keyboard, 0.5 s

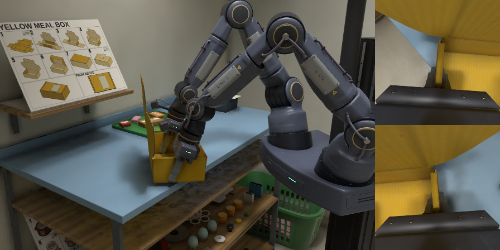R -87 499 1248, -37 93 -7, -16 1 99, 9. L -44 497 1022, -37 93 -6, -16 0 99, 9. Base. Camera 1346, 0 31 95, 100 -1 0

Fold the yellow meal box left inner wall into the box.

R> d28 w56 e14 x5 L> a31 f1 w54 e15 x9
